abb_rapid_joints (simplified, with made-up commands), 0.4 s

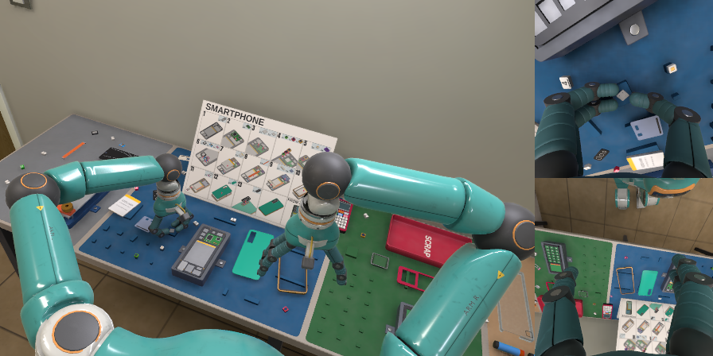R joints 149 68 -67 125 137 -98 6, 286 -103 279, 0 0 -100, 0 100 0, 126, tips 0 -75 146, 12 74 147, -12 74 147. L joints 114 70 -91 93 99 -77 6, 555 251 6, -1 2 -100, -76 66 2, 13, tips 0 16 130, 12 -14 130, -12 -15 131. Torso joints 377. Base. Camera -171 -46 881, 76 5 -65, 14 -99 9
T_ROB_R: MoveAbsJ [149.2,68.3,-67.3,124.7,136.8,-97.7,6.1], v10, fine, tool0;
T_ROB_R: g_MoveTo 126.1;
T_ROB_R: Set_thumb [0.0,-74.9,145.6];
T_ROB_R: Set_index [11.5,73.6,146.7];
T_ROB_R: Set_middle [-11.5,73.6,146.7];
T_ROB_L: MoveAbsJ [114.2,70.4,-90.9,93.3,99.1,-77.3,5.5], v10, fine, tool0;
T_ROB_L: g_MoveTo 13.2;
T_ROB_L: Set_thumb [0.0,15.8,129.6];
T_ROB_L: Set_index [11.5,-14.3,130.5];
T_ROB_L: Set_middle [-11.5,-14.8,130.5];
Set_torso [376.6];
Set_base [0.0,0.0,0.0];

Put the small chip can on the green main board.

T_ROB_L: g_MoveTo 0.3;
T_ROB_L: Set_thumb [0.0,8.9,129.6];
T_ROB_L: Set_index [11.5,-6.9,130.5];
T_ROB_L: Set_middle [-11.5,-7.2,130.6];
Set_base [-0.2,0.2,0.0];
